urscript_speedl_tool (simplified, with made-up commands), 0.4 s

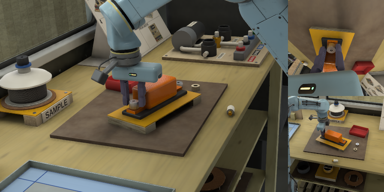R -59 402 970, -1 100 0, -93 -1 37, 27. Camera 1331, -2 38 93, 100 6 0

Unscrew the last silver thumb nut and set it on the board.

speedl(in_tool([-0.021, -0.005, 0.000, 0.00, -0.01, 1.71]), a=5)
rq_move(160)
